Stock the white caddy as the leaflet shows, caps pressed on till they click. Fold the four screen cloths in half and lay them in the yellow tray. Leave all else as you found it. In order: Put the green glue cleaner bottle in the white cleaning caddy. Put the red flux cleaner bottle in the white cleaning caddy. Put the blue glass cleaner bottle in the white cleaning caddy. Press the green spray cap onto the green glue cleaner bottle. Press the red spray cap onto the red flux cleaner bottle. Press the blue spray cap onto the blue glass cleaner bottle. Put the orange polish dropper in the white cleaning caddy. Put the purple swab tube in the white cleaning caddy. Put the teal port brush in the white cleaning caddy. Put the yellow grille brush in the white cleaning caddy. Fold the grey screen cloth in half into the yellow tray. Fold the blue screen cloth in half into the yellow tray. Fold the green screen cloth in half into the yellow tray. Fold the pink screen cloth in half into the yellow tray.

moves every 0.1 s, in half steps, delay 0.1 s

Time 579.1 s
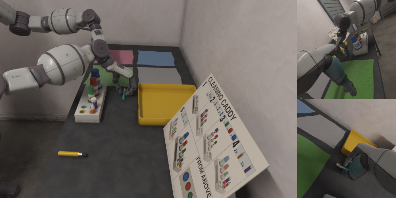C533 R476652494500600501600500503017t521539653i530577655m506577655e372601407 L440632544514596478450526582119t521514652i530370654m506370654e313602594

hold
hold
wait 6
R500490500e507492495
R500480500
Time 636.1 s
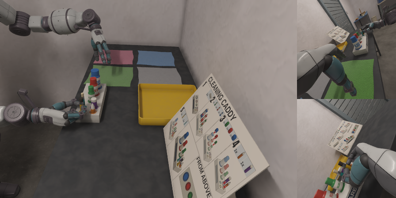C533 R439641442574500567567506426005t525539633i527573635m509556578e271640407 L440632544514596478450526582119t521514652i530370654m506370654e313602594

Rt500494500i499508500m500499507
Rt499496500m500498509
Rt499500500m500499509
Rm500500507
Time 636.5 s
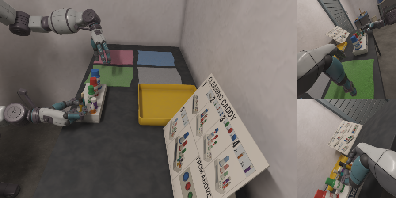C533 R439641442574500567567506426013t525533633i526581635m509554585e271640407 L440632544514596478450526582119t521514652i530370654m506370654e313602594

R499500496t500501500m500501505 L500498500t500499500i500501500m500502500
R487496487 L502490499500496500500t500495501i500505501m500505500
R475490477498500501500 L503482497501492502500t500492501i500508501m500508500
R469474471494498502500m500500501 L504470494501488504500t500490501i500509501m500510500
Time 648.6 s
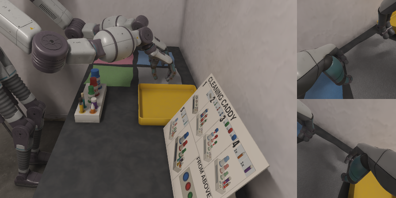C533 R525645523500600500600500506044t522526653i530590654m506591654e416582440 L522645574500600500400500494048t522476653i530408655m506408655e390612612

R500518500500498500500 L499518498
R502508499 L500506500
L500502500
hold
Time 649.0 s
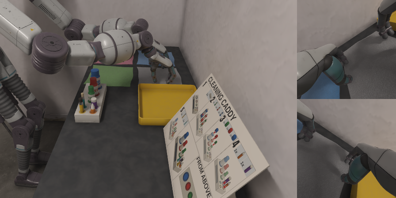C533 R525649523500600500600500507047t521524653i530592655m506591654e416583441 L522648574500600500400500494048t522476653i530408655m506408655e389613612

hold
hold
R500502500 L500502500
R500506500 L500504500
R500508500 L500508500
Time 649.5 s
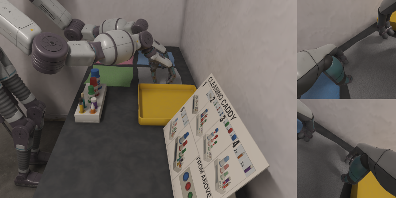C533 R525649523500600500600500507047t521524653i530592655m506591654e415583441 L522649574500600500400500494048t522476653i530408655m506408655e389613612

R500506500 L500508500
R500506500 L500506500
R500506500 L500506500
R500508500 L500506500
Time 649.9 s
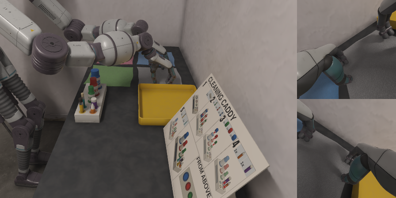C533 R525651523500600500600500507047t521524653i530592655m506591654e415584442 L522650574500600500400500494048t522476653i530408655m506408655e388613612

R500508500 L500508500
R500508500 L500510500t500499500
R502506499
R502508499 L500508500
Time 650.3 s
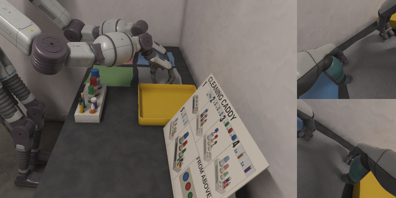C533 R525652523500600500600500507047t521524653i530592655m506591654e415584442 L522651574500600500400500494048t521476653i530408655m506408655e389613611

R502508499 Lm500501500
hold
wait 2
R502506499499500503500 L500508500499500503500
R502508499499500504500t501500500
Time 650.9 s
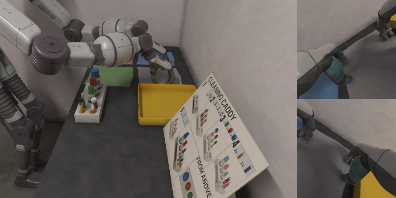C533 R525652523499600500600501507047t521524653i530592655m506591654e415585443 L522651574500600500400500494048t521476653i530408655m506408655e389613611

hold
R500508500 L500508500i501501500
Rm500501501 Lt500499499
hold
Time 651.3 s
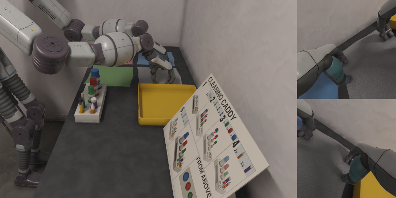C533 R525653523498600500600502507047t521524653i530592654m506591654e415584443 L522651574499600500400499494047t521476653i530408655m506408655e389613611

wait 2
Lt500501501m500499500
hold
Rm499501501
Li500501499
Rt500504500i500497500m500497500 Lt500497500i500504500m500503500
Rt500505500i500495500m500495500 Lt500495500i500505500m500505500
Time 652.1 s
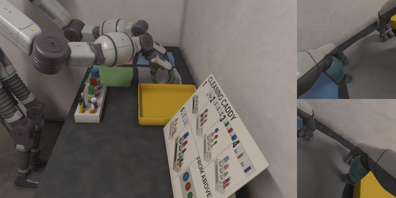C533 R525653523498600500600502507046t521524653i530591655m505591654e415584443 L522651574499600500400499493046t521475653i530409654m506408654e389613611

R500510500500502500500t500505500
Rt500505500i500495500m500495500 L500510500t500495500i500505500m500505500
Ri500494500m500495500 Lt500494500i500506500m500505500
R499508498t500505500i500494500m500495500 L500508500m500505500
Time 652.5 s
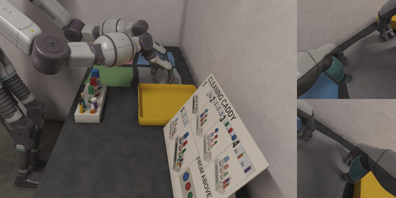C533 R525653523499600500600501506038t521529654i530589655m506585655e415585443 L522650574499600499400499493039t521472654i530411655m506415654e389613611

Rt500505500i500498500m500495500 Lt500493499i500507499m500505500
R500510500t500505500i500499499m500494500 Lt500498499i500507499m500505500
Rt500505499m500494499 Li500507499m500505500
R499510498t500506499m500497499 Li500505500m500505500
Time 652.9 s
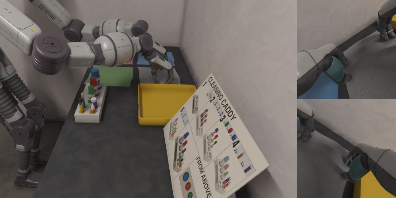C533 R525652523499600500600501506032t521532654i530587655m506581655e415585443 L521651574499600499400499493032t521471653i530417655m506421654e389613611

Rt500503499m500500499 Li500504500m500505500
Rt501512497i500493499m500497499 Li500505500m500505500
Rt502523494i500485497m501492498 L500510500i500506500m500505500
Rt503530490i500480495m501490497 Li500506500m500505500
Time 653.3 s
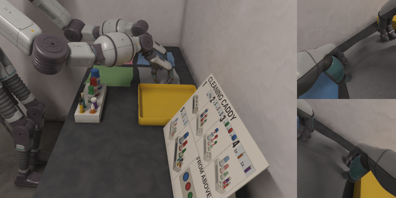C533 R525653523499600500600501506015t522544651i530582654m506576653e415585443 L522650574499600499400499494026t521470653i530421655m506426655e389613611

Rt503522492i499483495m500491497 Li500507499m500506499
R500506500t502514495i499489497m500492498 Li500508499m500506499
R500506500t502513495 L496510501i500508499m500505500
R499508498t502514494i500488496m501492497 Li500508499m500504500
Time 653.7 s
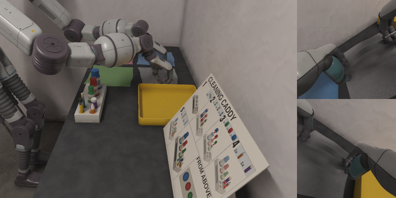C533 R525653523499600500600501506000t523555648i529574652m506571652e415585443 L522650574500600499400500493021t521470653i530425656m506433654e389613611

Rt502515494i500487496m500492498 Li500509499m500505500
Rt501516494i500486496 Li500509499m500505500
Ri500486495 Li500510499
Rt501517493i500485495m501493498 Li499511498
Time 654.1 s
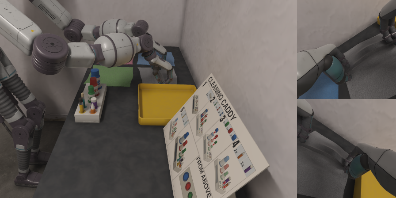C533 R525653523499600500600501506000t523555649i529574653m506567652e415585443 L522650574500600499400500493016t521470653i530429656m506439655e389613611

Rt501518492i500484494m501493497 Lt500491499i499510497m500502499
Lt502479495i499516493m500506497
R500512500m500493497 Lt503469491i499521490m501509495
L500508500t503469490i499518491m501508495
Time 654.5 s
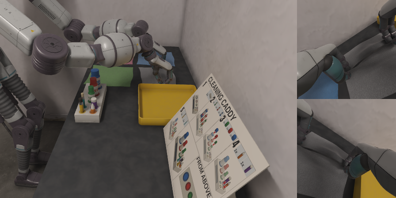C533 R525653523499600500600501506000t524555649i530574653m506566652e415585443 L521651574499600499400499493000t522461652i530441653m506443653e389613611

Lm501506497
Ri499483494 Li501518492
Rt501519492m501494498 Lt503472490i500519492
Lt503472490i499519491
